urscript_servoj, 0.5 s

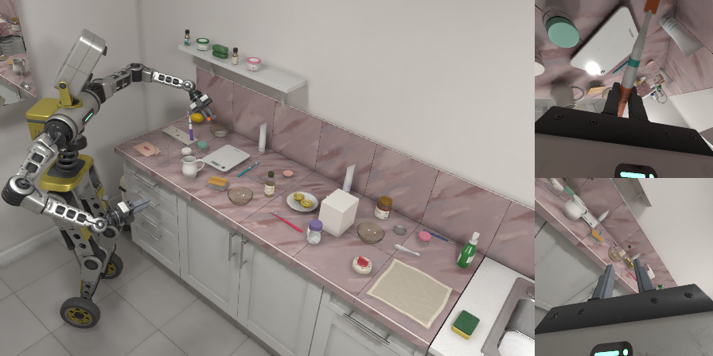R joints 40 87 -75 101 31 46 154, 443 -309 171, 64 76 1, 32 -28 90, 34. L joints 97 73 -104 80 -56 40 87, 576 404 195, 64 -40 -65, 76 25 60, 16. Torso joints 465. Base. Camera 953 -1700 1325, -2 82 -57, 99 8 8
servoj([0.6911, 1.5161, -1.3107, 1.7626, 0.5351, 0.8062, 2.6850]) # right
rq_move(177) # right
servoj([1.6889, 1.2736, -1.8216, 1.3978, -0.9812, 0.6990, 1.5125]) # left
rq_move(219) # left
set_torso([0.465])
set_base([0.000, 0.000, 0.0000])

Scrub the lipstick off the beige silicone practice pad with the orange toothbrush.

servoj([1.7654, 1.2325, -1.8439, 1.5786, -1.2097, 0.8230, 1.5162]) # left
rq_move(255) # left
set_base([0.000, 0.000, 0.0002])
